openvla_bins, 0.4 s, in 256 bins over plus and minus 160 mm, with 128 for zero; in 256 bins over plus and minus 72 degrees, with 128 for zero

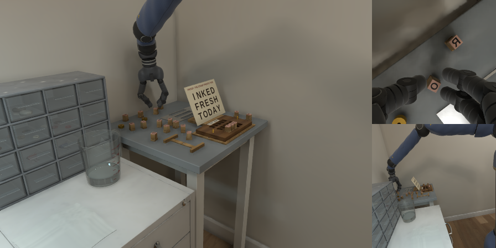R -144 -98 1241, 6 85 52, 98 -16 15, 20, tips 0 -22 177, 15 20 178, -15 20 178. Base. Camera 409, -1 -93 -36

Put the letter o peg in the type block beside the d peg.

129 142 133 128 127 128 34 128 128 128 128 128 128 128 128 128 128 128 128
